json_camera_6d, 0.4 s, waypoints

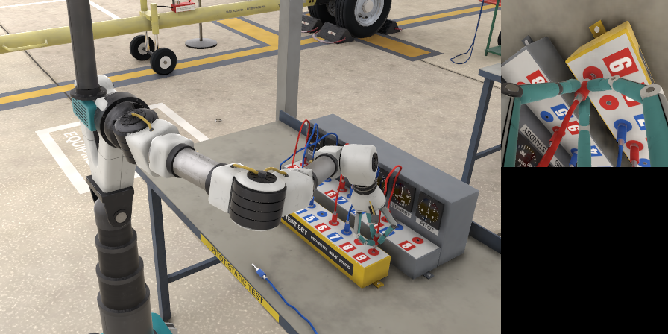R 340 197 1496, 27 73 63, -87 -10 48, 11, tips 0 -12 198, 9 5 198, -12 6 199. Base. Camera 1020, 1 -87 -49
{"arm": {"position": [0.340, 0.197, 1.496], "rotation": [-0.416, 0.680, -0.604, -0.869, -0.101, 0.484], "gripper": 0.011, "thumb": [0.000, -0.012, 0.198], "index": [0.009, 0.005, 0.198], "middle": [-0.012, 0.006, 0.199]}, "base": [0.000, 0.000, 0.000]}

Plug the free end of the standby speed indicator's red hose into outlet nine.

{"arm": {"position": [0.340, 0.200, 1.497], "rotation": [-0.416, 0.680, -0.604, -0.869, -0.102, 0.484], "gripper": 0.001, "thumb": [-0.001, -0.004, 0.195], "index": [0.003, 0.003, 0.196], "middle": [0.004, -0.008, 0.191]}, "base": [0.000, 0.000, 0.000]}
